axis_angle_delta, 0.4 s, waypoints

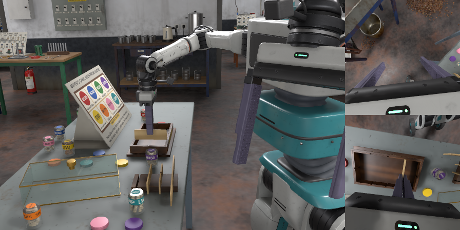R 385 -424 75, 0 0 -100, 35 94 0, 3. L 365 424 321, 26 15 -95, 50 -87 0, 128. Base. Camera 615 782 539, -24 -92 -31, -96 27 -3

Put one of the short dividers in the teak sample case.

right position: -0.1 -0.3 -0.3; gripper: 0.0
left position: 0.0 0.0 0.0
base: 0.0 0.0 0.0
